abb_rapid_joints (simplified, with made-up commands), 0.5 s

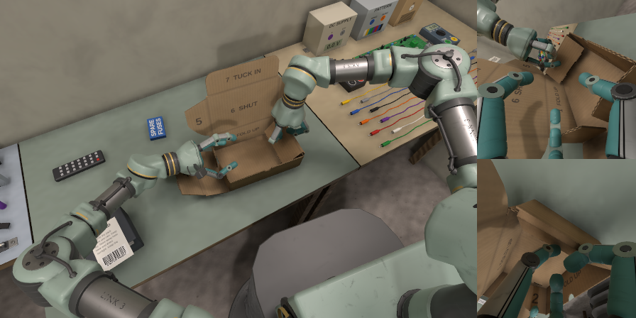R joints 100 25 -106 93 -105 88 35, 524 -85 68, 0 9 -100, -100 -8 -1, 10, tips 0 -1 147, 17 10 108, -16 10 108. L joints 77 52 -99 95 -17 45 123, 510 87 105, 8 -98 -19, -87 3 -50, 75, tips 0 45 146, 40 -23 147, -38 -25 147. Torso joints 260. Base. Camera 93 215 763, 49 -18 -85, -34 -94 1
T_ROB_R: MoveAbsJ [99.9,24.8,-105.5,92.7,-105.2,87.6,35.0], v10, fine, tool0;
T_ROB_R: g_MoveTo 10.0;
T_ROB_R: Set_thumb [0.0,-1.0,147.1];
T_ROB_R: Set_index [16.7,9.7,107.8];
T_ROB_R: Set_middle [-16.2,9.6,108.1];
T_ROB_L: MoveAbsJ [77.2,51.5,-99.1,95.0,-17.3,45.2,122.7], v10, fine, tool0;
T_ROB_L: g_MoveTo 75.3;
T_ROB_L: Set_thumb [0.0,45.1,146.1];
T_ROB_L: Set_index [40.2,-23.1,146.6];
T_ROB_L: Set_middle [-38.3,-24.5,146.5];
Set_torso [259.9];
Set_base [0.0,0.0,0.0];

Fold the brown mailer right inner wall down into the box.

T_ROB_R: MoveAbsJ [99.4,25.2,-105.6,93.1,-105.4,87.3,35.8], v20, fine, tool0;
T_ROB_R: g_MoveTo 9.8;
T_ROB_R: Set_thumb [0.0,-0.4,147.4];
T_ROB_R: Set_index [16.8,9.7,108.0];
T_ROB_R: Set_middle [-16.0,9.2,107.7];
T_ROB_L: MoveAbsJ [76.0,51.4,-98.8,94.5,-16.9,45.5,121.9], v20, fine, tool0;
T_ROB_L: g_MoveTo 82.0;
T_ROB_L: Set_thumb [0.0,49.4,147.0];
T_ROB_L: Set_index [40.4,-22.8,146.7];
T_ROB_L: Set_middle [-47.5,-18.3,146.6];
Set_base [-0.1,-0.3,0.0];
